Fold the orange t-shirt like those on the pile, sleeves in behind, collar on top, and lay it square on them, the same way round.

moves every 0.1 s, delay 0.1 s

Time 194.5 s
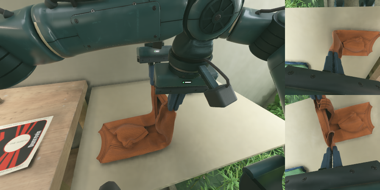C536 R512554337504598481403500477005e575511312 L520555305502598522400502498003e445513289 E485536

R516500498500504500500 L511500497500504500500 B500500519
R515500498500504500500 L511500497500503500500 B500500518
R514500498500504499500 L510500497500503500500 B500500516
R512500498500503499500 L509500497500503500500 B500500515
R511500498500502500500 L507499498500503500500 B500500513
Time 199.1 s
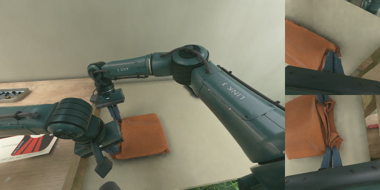C536 R473594329523594475403520485005e530529319 L476595296518596519408524470003e391544276 E485536

R497500499493501500500 L497501499496503501500
R497500499493501500508 L497501500496504501514
R497500499492501501500 L496501500494505501512
R497500500492501501518 L496501500492505502522
R497500500492501501500 L497500500492505502500
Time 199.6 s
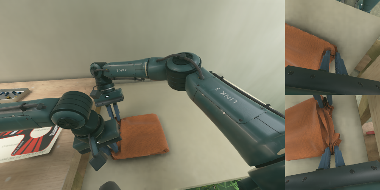C536 R471594329522590462403517485017e527534319 L474596295518598509405519475017e390544276 E485536

R498500499491501502518 L498500500493505501525
R498500499491502502500 L498501500492505501500
R499500499491502501506 L498501500492505501509
R499500499492501501500 L499501501492505501500
R500501500493502501500 L500501501493504501500
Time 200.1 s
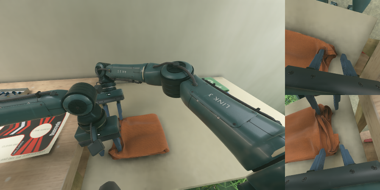C536 R470593329518583447402511485041e523539318 L472596295515599493403514482048e392545277 E485536

R501502500494502500500 L501502501493503501500
R501502500493502500503 L500503500492503501504
R500502499493502500500 L500504500492504501500
R500503499494502500500 L500504500493503501500e507501505
R500504499496501500500 L501504500496502501500e503498503
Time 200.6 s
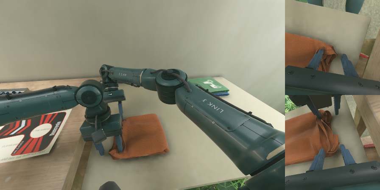C536 R470594329515575436401509487044e520544317 L473597296512597477401510487052e395547280 E485536

R500506500e498505498 L500505500e502500501
R500507500e498503499 L500506500
R500506500e499499499 L500506500
R500506500e498502500 L500506500
hold
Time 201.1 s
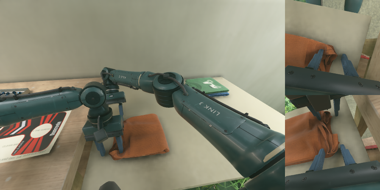C536 R470597329515574434401509487044e518547316 L473599296512596476401509488052e397547281 E485536

hold
hold
R500504500500501500492 L500504500499500501492
R502504501 L502504500
R504504501500500501486 L504504500500500501485
R503504501 L504504500
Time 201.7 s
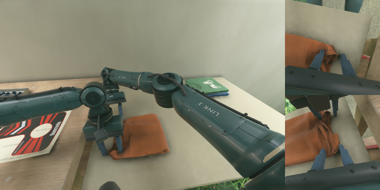C536 R471597329515573434401510488037e518547316 L473599296513596475401510488044e397548281 E485536

R502504501501500501490 L503504500500500502490
R502505501501500501490 L503504500
R502505501500500501491 L502505500499500501490
R502505501 L502505500
R502505501501500501495 L502505500499500501491
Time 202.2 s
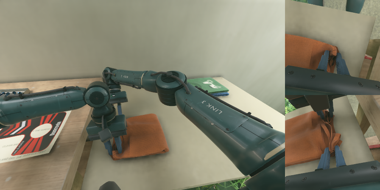C536 R473596329515574434401509487013e521546317 L476599296512596476401510488017e399547283 E485536

R503505501 L503505501
R503506501 L502505500
L502505500
R502506501 L502505500
L502505500
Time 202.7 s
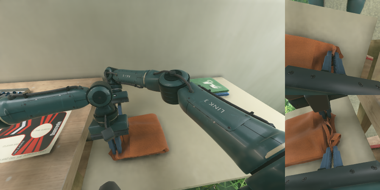C536 R474596329515574434401508487007e523545318 L477599297512596475401509488008e400547284 E485536

R502506501
hold
hold
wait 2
R502502501 L501501500
R502497501 L501497500
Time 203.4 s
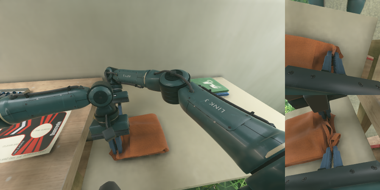C536 R474596329514574434401508488007e523545319 L477599297512596475401509488008e401547284 E485536

R502493501 L502493500500500500495
R502490501500500500495 L501489500
R501489500 L501488500
R501491500 L501490500
R501494500 L501494500
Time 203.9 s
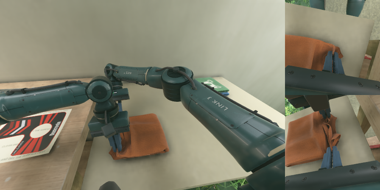C536 R475592329515574434401508488004e525543319 L478595296512596475401509488004e401545284 E485536

L500498500
hold
hold
hold
R497502500504500500500 L497502498503499501500
R494504500508500500500 L495503497506499501500
